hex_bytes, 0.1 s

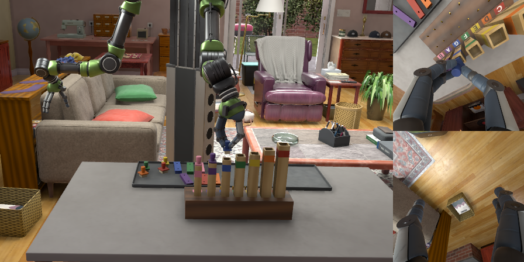R -730 607 2234, 0 100 0, -53 0 -85, 126, tips 0 -75 146, 12 74 147, -12 74 147. L 118 463 1326, -4 100 3, 76 5 -65, 7, tips 0 12 144, 12 -12 146, -12 -12 146. Base. Camera 722, 1 31 95, 100 -3 0

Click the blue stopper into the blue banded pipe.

800800800800800800000800800800800800800800800800800800800800800800FFF800800800800800800800800800800800800
